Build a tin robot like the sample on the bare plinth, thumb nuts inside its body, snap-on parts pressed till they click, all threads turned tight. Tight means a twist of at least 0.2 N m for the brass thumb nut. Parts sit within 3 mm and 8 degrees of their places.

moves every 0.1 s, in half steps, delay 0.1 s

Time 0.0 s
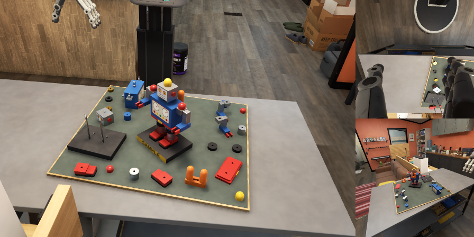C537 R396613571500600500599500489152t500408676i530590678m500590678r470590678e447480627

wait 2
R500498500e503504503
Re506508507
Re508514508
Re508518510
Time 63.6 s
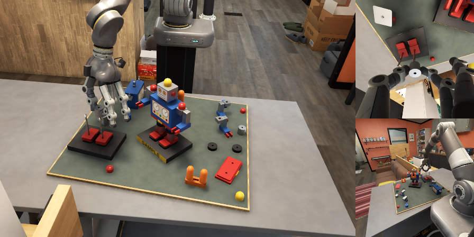C537 R444642447486597482580500441022t500477676i530594676m500522678r470595676e484533544

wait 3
R498502500
R498504502500500498500
R498508502499500496500
R496510503
R496512503500500498500
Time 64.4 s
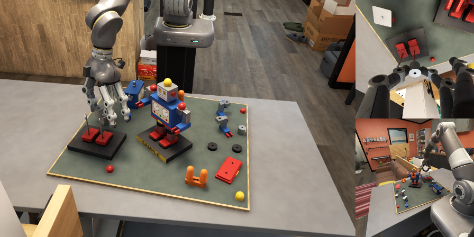C537 R443643447488598482580499441022t500477676i530594676m500522678r470595676e483533544

R500510500500500498500
R500508500500500498500
R500508500
R500506500
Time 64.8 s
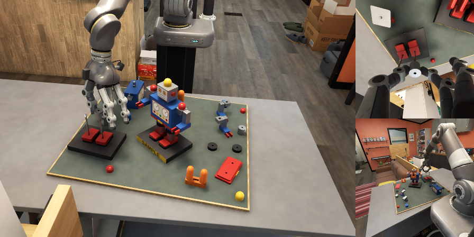C537 R443645448489598482580498441022t500477676i530594676m500522678r470595676e482534544

R502504500
hold
hold
hold
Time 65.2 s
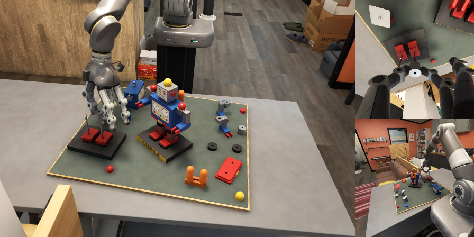C537 R443646448489598482580498441022t500477676i530594676m500522678r470595676e482535543

R500502500
R500506500
R500510500
R500512500
R500510500
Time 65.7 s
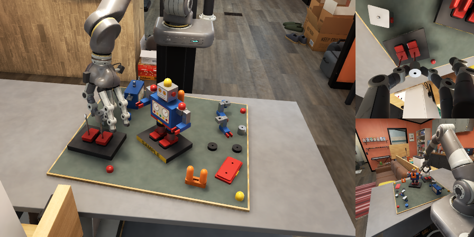C537 R443648448489598482580498441022t500477676i530594676m500522678r470595676e482535543

R500506500
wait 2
R500500500
hold
R500502500
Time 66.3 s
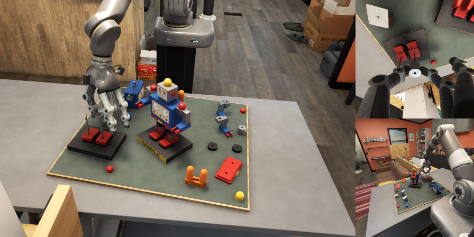C537 R443649448489598482580498441022t500477676i530594676m500522678r470595676e481536542

R500508500
R500516502
R500532500e504514487
R500546500
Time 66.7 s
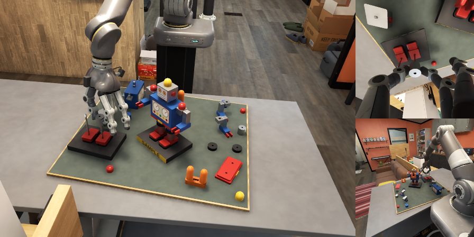C537 R443652448489598482580498441022t500477676i530594676m500522678r470595676e481536542

R500556500
R498558500
R500548500
R500534500
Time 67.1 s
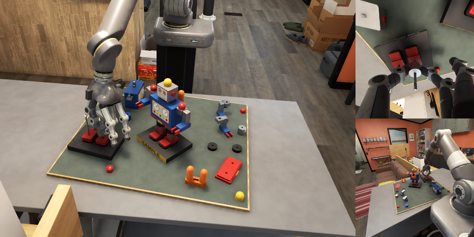C537 R443664448489598482580498441022t500477676i530594676m500522678r470595676e481542538

R500520502
R500510500
hold
R500502500
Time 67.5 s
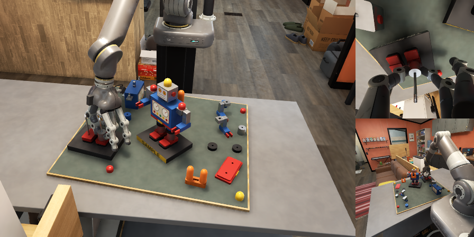C537 R443668448489598482580498441022t500477676i530594676m500522678r470595676e480544536

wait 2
Rt500506498m500490497
Rt500499500m500499500
Rt500498500m500501500
Rt500497500m500503500
Rt500497500m500504500
Rt500492500i500509496m500507500r500508496
Rt500493500i500517491r500516491
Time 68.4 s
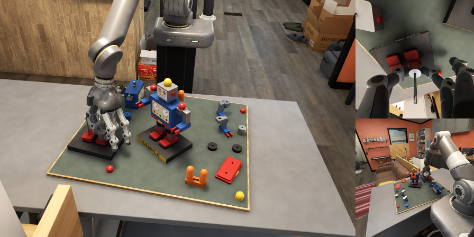C537 R443668448489598482580498441028t500474676i530594676m500525678r470595676e480544536

Ri500517491r500517490
Ri500516489r500516490
Ri500515489r500513491
Ri500512491r500510492
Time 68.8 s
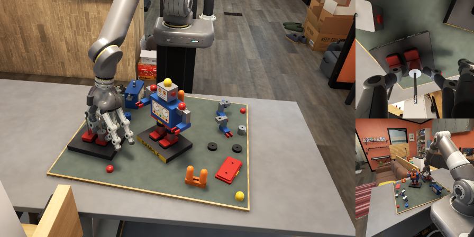C537 R443668448489598482580498441040t500467676i530612667m500531678r470613666e480544536

Rr500507494
Ri500502498
Ri500502498r500503498
hold
